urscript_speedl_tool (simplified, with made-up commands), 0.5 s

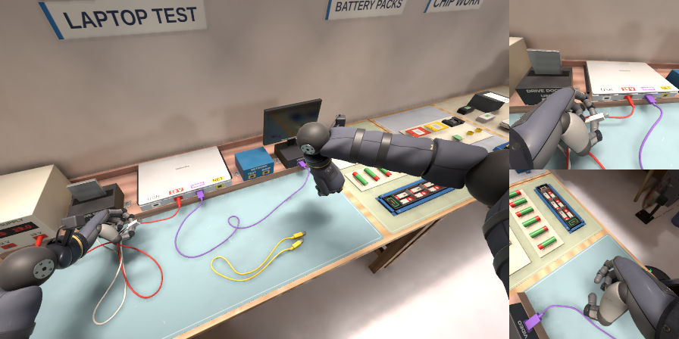R 209 470 440, -5 84 53, 73 39 -56, 11, tips 18 28 106, 17 65 108, 7 43 75, -10 40 66, -21 40 59. L -333 510 305, 57 74 35, 51 1 -86, 0, tips 17 -36 106, 21 -55 108, 6 -45 63, -10 -42 56, -22 -41 51. Base. Camera 1403, 0 69 72, 100 0 0

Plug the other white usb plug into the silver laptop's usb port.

right: speedl(in_tool([0.000, 0.000, 0.000, 0.00, 0.00, 0.00]), a=5)
right: rq_move(226)
right: set_thumb([0.000, 0.000, 0.000])
right: set_index([0.000, 0.000, 0.000])
right: set_middle([0.000, 0.000, 0.000])
right: set_ring([0.000, 0.000, 0.000])
right: set_little([0.000, 0.000, 0.000])
left: speedl(in_tool([0.029, -0.004, 0.006, -0.28, 0.59, -0.16]), a=5)
left: rq_move(255)
left: set_thumb([0.000, 0.000, 0.000])
left: set_index([0.000, 0.000, 0.000])
left: set_middle([0.000, 0.000, 0.000])
left: set_ring([0.000, 0.000, 0.000])
left: set_little([0.000, 0.000, 0.000])
set_base([0.000, 0.000, 0.000])
